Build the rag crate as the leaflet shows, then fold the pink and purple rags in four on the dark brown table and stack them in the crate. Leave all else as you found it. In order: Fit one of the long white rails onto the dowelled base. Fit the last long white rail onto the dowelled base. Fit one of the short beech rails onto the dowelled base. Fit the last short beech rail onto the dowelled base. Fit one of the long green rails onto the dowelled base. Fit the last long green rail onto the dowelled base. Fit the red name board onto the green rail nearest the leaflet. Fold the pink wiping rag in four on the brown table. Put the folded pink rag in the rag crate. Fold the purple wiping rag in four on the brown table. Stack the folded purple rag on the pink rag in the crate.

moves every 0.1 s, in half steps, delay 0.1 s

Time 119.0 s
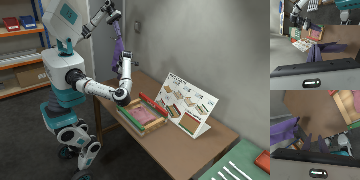C534 R482676558477584549484546413030e495649456 L478616609533571438429562533002e405622640

hold
hold
hold
hold
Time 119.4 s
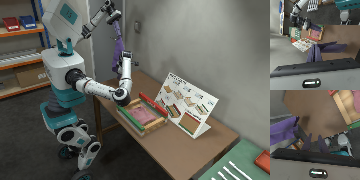C534 R482676558477584549484546413030e495649456 L478616609533571438429562533002e405622640

hold
hold
hold
hold
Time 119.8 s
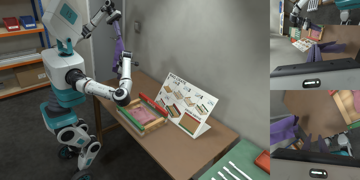C534 R482676558477584549484546413030e495649456 L478616609533571438429562533002e405622640

hold
hold
hold
hold
